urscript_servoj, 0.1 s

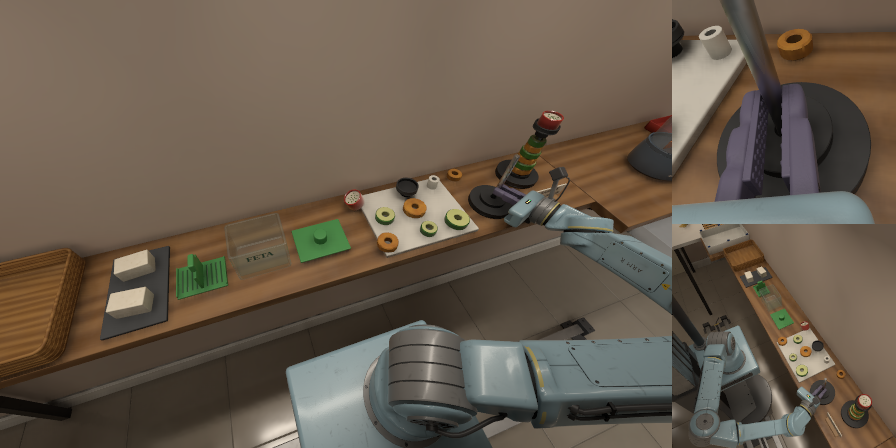R joints 116 76 70 108 22 43 47, 381 -411 55, 94 34 -8, 34 -94 0, 11. Torso joints 471. Base. Camera 12 160 572, 60 -20 -78, -32 -95 0
servoj([2.0330, 1.3219, 1.2279, 1.8763, 0.3791, 0.7474, 0.8117])
rq_move(217)
set_torso([0.471])
set_base([0.000, 0.000, 0.0000])

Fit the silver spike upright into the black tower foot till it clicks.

servoj([2.0280, 1.3365, 1.2172, 1.8713, 0.3747, 0.7462, 0.8017])
rq_move(255)
